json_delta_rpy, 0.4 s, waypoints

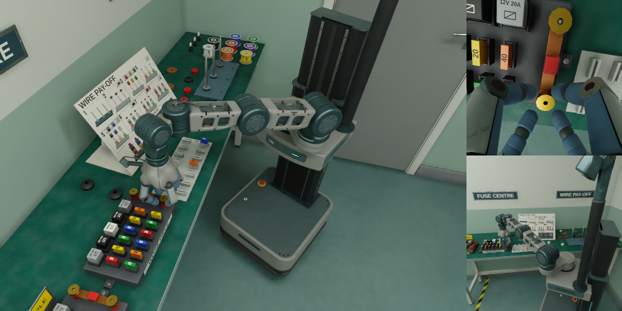R 651 -94 76, 0 0 -100, -98 18 0, 34, tips 0 -27 157, 26 0 158, 0 27 158, -26 0 157. Base. Camera 1018 438 869, -57 -43 -70, -64 77 5

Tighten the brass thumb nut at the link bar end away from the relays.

{"arm": {"position": {"x": 0.1, "y": -0.5, "z": -7.1}, "rotation": {"roll": 0.3, "pitch": -0.1, "yaw": 22.7}, "grip": 0.18, "thumb": {"thumb_x": 0.0, "thumb_y": 4.0, "thumb_z": 0.0}, "index": {"index_x": -5.0, "index_y": 0.0, "index_z": 0.0}, "middle": {"middle_x": 0.0, "middle_y": -6.0, "middle_z": 0.0}, "ring": {"ring_x": 5.0, "ring_y": 0.0, "ring_z": 0.0}}}
